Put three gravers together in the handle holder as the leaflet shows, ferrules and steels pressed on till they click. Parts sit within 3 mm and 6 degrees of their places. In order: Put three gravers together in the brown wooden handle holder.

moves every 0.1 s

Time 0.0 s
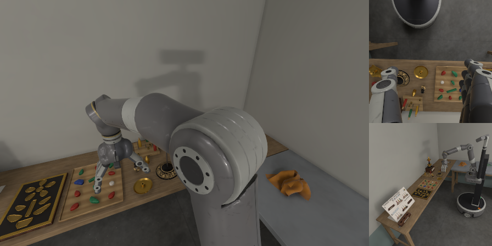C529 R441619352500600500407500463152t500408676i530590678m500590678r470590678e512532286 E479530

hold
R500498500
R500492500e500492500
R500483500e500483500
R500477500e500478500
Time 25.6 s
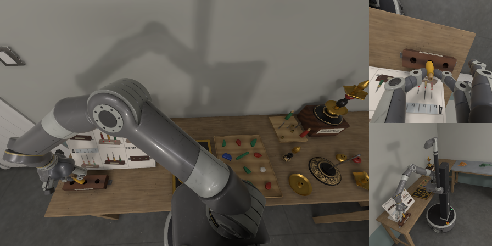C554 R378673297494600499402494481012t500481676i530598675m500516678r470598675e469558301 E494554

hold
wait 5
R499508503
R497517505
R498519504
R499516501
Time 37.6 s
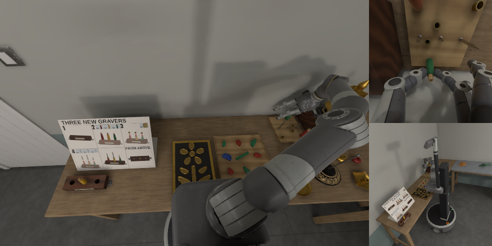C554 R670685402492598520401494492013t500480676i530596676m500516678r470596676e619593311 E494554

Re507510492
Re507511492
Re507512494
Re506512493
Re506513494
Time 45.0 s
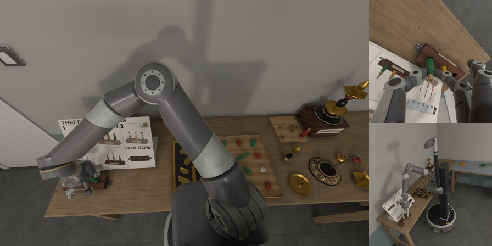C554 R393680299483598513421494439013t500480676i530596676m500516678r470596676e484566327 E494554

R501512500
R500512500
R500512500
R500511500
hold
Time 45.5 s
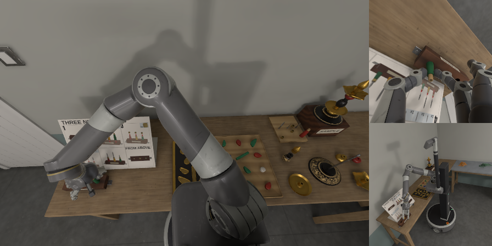C554 R392686299483598513421494439013t500480676i530596676m500516678r470596676e482569327 E494554

R500501500
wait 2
Rt500504499m500494498
Rt500500499m500499500
Rt500498500m500501500
Rt500497500m500503500
Rt500496500m500504500
Rt500493500i500508496m500508500r500508496
R500500500t500495500i500518490m500506500r500518490
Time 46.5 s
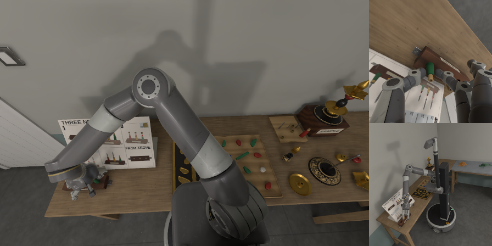C554 R392687299483598513421494439022t500476676i530596675m500521678r470596675e482570328 E494554

Rt500497500i500520488r500520488
Ri500518488r500518488
Ri500513490r500513490
R501493500i500509493r500509493e503499502
R501481500
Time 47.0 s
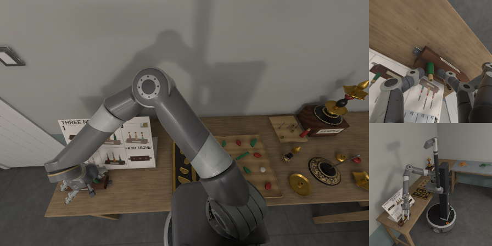C554 R393686299483598513421494439029t500473676i530621660m500525678r470621660e482570328 E494554

R504466501i500503497r500503497
R509451503
R521443506i500501499r500501499e536466498
R537443510e549465501
R548453514499502499500
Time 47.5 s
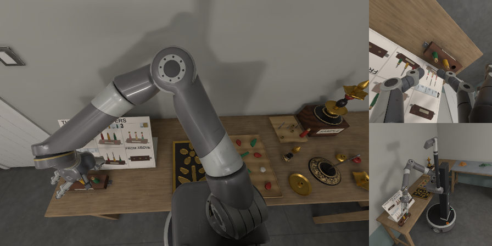C554 R402660302482597513421494439029t500473676i530625657m500525678r470625657e499554327 E494554

R552467515499505499500
R552478514499506498500e553476496
R550482513499507498500
R548484513499508498500e546479486
R546485513499509498500e545482484
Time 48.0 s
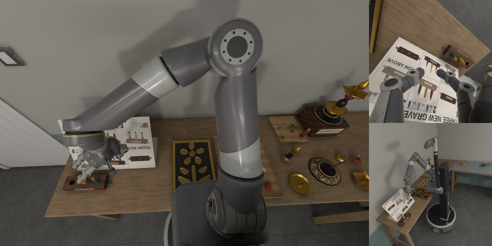C554 R429646310484598514415493448029t500473676i530625657m500525678r470625657e528540323 E494554

R545486513499509498500e546494495
R546487514498509498500e548504503
R546487514498509498500e549504499
R547487514499509498500e548502492
R547488514499510498500e549503489
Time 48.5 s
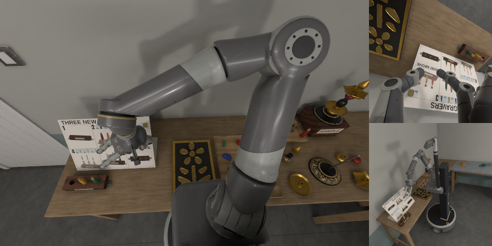C554 R454638317487598514407493463029t500473676i530625657m500525678r470625657e556539320 E494554

R548490516499511499500e549506487
R551491517499511499500e551509484
R553491517498511498500e551511481
R555493519498512498500e550514477
R558495521498513498500
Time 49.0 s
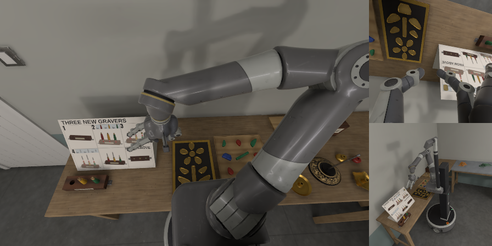C554 R482633327490599514402493483029t500473676i530625657m500525678r470625657e585546311 E494554

R562496522498514498500
R565498524498516499500
R568501526498516499500
R569504527498516498500
R569506527499517498500
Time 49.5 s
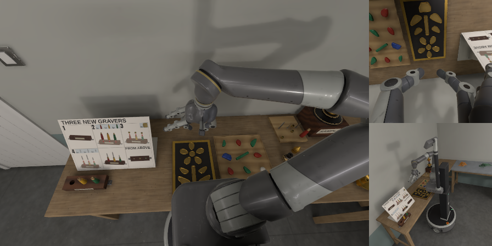C554 R517633340494599511401493511029t500473676i530625657m500525678r470625657e609556289 E494554

R569507526499517499500e521512460
R571508525498517499500e516510463
R572510522498517499500e511508466
R571511520499516499500e508507470
R572512518499516499500e506506474
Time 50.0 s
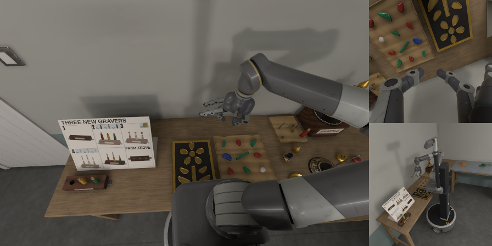C554 R556638353497600509409493541029t500473676i530625657m500525678r470625657e619562269 E494554

R573513516499516500500e504506479
R573514514499516500500e504507484
R573515513499516499500e505508489
R573516511499515500500e505509493
R573516510499514500500e506510495
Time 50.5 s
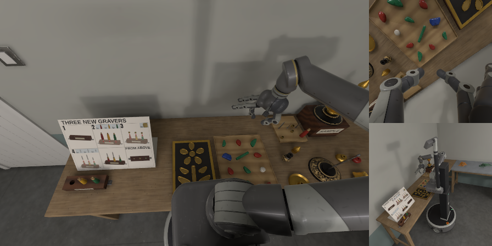C554 R591645360497600507423493564029t500473676i530625657m500525678r470625657e622567261 E494554

R573517508499514500500e506511499
R573517507499514500500e507513503
R573518507499513500500e508515506
R573518507500512500500e508516511
R573518507500512499500e508518515
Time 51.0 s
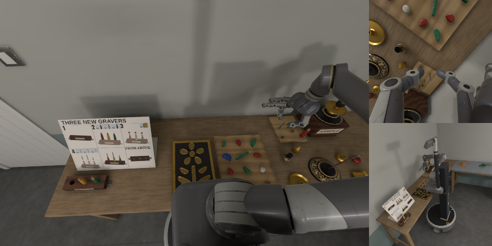C554 R630654364496600505442493581029t500473676i530625657m500525678r470625657e626575264 E494554

R573518506499510499500e507519519
R573519507500506499500e507522524
R570520507e507525528
R561524506e506527529
R549526504e504525526
